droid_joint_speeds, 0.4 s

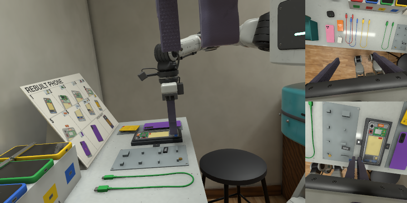R joints 110 83 -116 127 -92 83 -123, 336 -356 54, 0 0 -100, -23 -97 0, 8. L joints 133 29 -103 90 -53 99 -120, 422 126 326, 0 0 -100, 0 -100 0, 128. Torso joints 272. Camera 494 345 313, -14 -97 -21, -98 16 -11

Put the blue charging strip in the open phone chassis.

[-0.05, 0.39, 0.05, -0.13, -0.10, 0.07, -0.49, 0.94, 0.00, 0.00, 0.00, 0.00, 0.00, 0.00, 0.00, 0.00, 0.000]
